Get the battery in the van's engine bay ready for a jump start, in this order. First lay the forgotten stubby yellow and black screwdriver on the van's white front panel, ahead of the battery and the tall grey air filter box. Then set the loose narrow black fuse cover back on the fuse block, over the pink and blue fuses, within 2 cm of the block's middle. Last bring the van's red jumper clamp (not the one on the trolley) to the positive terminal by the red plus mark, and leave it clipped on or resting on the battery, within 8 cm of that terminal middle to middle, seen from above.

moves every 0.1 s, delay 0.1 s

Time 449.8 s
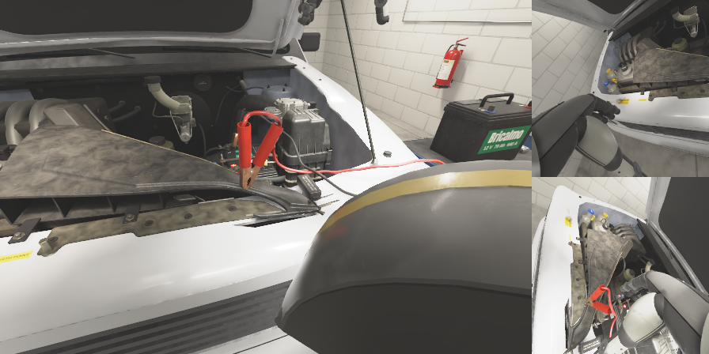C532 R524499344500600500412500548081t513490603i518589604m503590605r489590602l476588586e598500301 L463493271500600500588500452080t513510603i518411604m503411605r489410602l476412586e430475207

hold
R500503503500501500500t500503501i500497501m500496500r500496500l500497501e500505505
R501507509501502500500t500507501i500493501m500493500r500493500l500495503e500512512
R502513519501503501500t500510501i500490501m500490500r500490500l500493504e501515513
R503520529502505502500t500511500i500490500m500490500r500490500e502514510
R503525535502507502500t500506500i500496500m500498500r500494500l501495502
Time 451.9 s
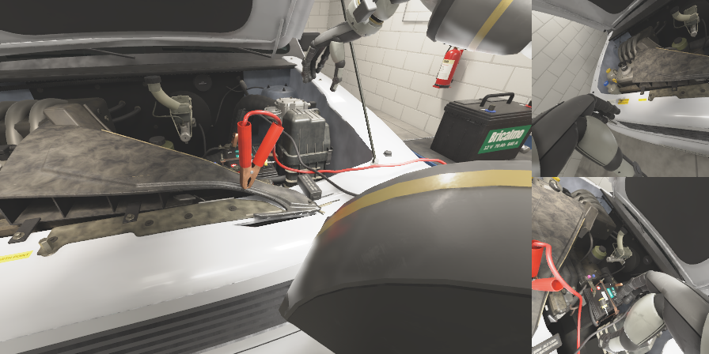C532 R528526383494599510429489570054t513507605i518572606m503573605r490573602l477573592e598513311 L463494271501600500588499452080t513510603i518411604m503411605r489410602l476412586e430476206

Re492510497 L498515501e494512506
Re490511497 L499517501500500500500e493514506
Re489512497 L491524505499500497500e486522509
Re488513498 L481531510497500494500e478531513
R499500501e488512499 L478534512496500494500e476534514
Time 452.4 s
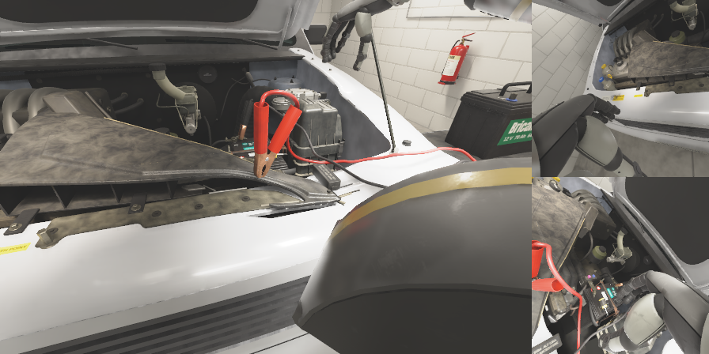C532 R537514378494599510429489570054t513507605i518572606m503573605r490573602l477573592e602507305 L468495268506600497587493452080t513510603i518411604m503411605r489410602l476412586e431475206

Re489511499 L481531511497500494500e478532513
Re491509499 L485527509497500495500e481529511
R501500500e492507499 L487524507498500496500e484525509
R499502500e494505500 L490518506498500497500e488519507
Re496504501 L494511504
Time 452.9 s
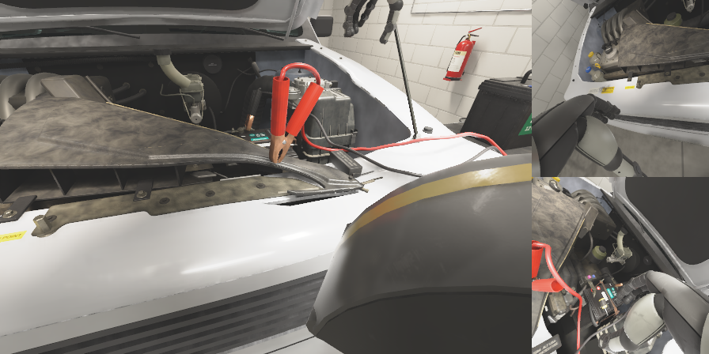C532 R544504375494599510429489570054t513507605i518572606m503573605r490573602l477573592e603502300 L466500269515599492586483453080t513510603i518411604m503411605r489410602l476412586e428481208

R501500500
hold
hold
L499501500
hold
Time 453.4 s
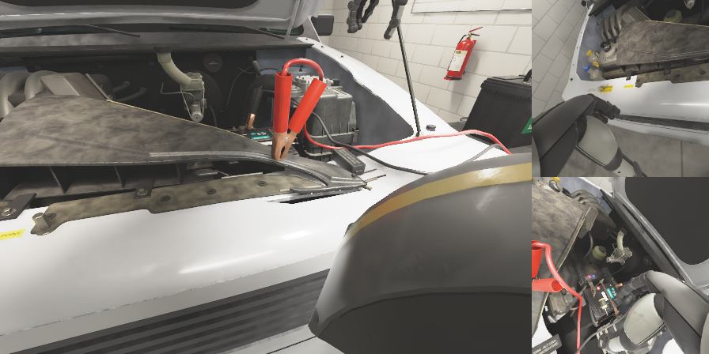C532 R544504374494599510429489570054t513507605i518572606m503573605r490573602l477573592e603502300 L466500269515599492586483453080t513510603i518411604m503411605r489410602l476412586e428481208

R499502501
R497505506500501500500
R493511513501503501500
R487518522502505501500
R483524528502506502500
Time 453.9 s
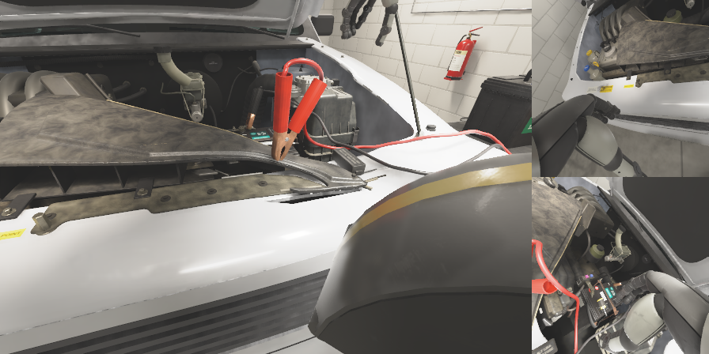C532 R541508380493599511432487572054t513507605i518572606m503573605r490573602l477573592e602503303 L466500269515599492586483453080t513510603i518411604m503411605r489410602l476412586e428481209

R481528532502507502500
R481529534502508502500
R480529535503509502500
R480530535503508502500
R480530534503508503500
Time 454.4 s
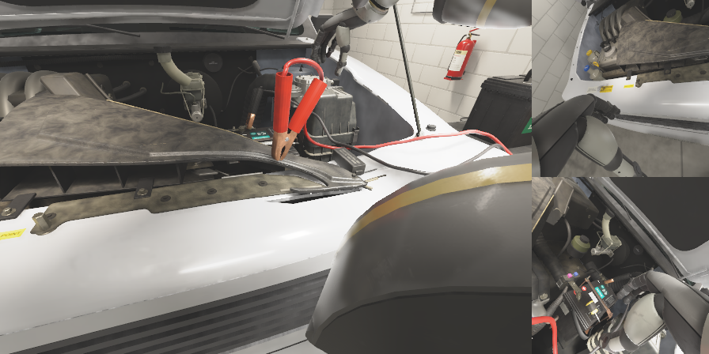C532 R530524399491598516444482581054t513507605i518572606m503573605r490573602l477573592e595504315 L466500269515599492586483453080t513510603i518411604m503411605r489410602l476412586e428481209

R480530534503508503500
R481529535503508502500
R481530535503508502500
R480530534503508502500
R482531533503507502500
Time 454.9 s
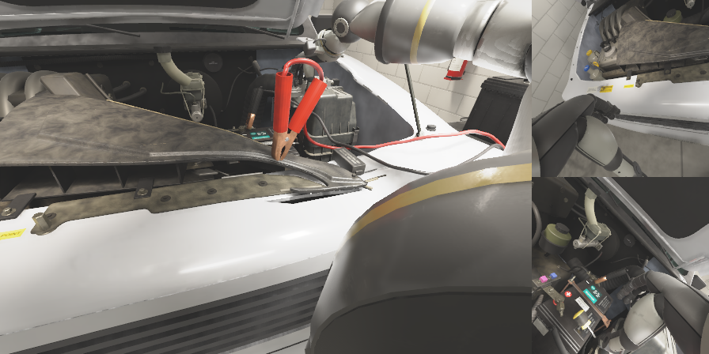C532 R518541418490597523459475588054t513507605i518572606m503573605r490573602l477573592e584509328 L466500269515599492586483453080t513510603i518411604m503411605r489410602l476412586e428481208

R485534531502505501500
R487536529501504501500
R490536526
R494533522
R496524515
